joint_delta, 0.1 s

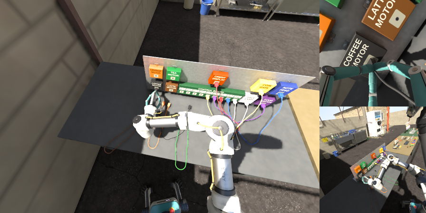R joints 138 14 -115 98 -147 91 111, 862 -65 77, 92 -34 -18, -17 6 -98, 0, tips 0 -3 197, 6 3 198, -8 5 199. Torso joints 83. Base. Camera 399 -12 750, 46 -8 -89, -18 -98 0

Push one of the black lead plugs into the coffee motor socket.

R500499501502500506502501t500508497i487493495m514492495 B500500500
